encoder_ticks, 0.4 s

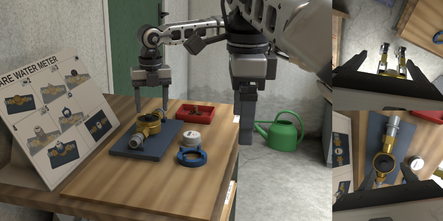R joints 107 46 -108 74 -77 88 -79, 530 -309 119, 0 0 -100, -96 -27 0, 67. L joints 131 42 -94 116 128 -98 76, 313 136 272, 0 0 -100, 0 -100 0, 110. Torso joints 325. Base. Camera 377 730 526, 10 -92 -37, -99 -10 -1
3260,2568,823,2894,1170,3045,1146,67,3536,2528,982,3372,3501,937,2910,110,325,0,0,2048

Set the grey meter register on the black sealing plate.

3304,2706,828,3161,1148,3057,1279,72,3536,2528,982,3372,3501,937,2910,110,324,0,0,2048
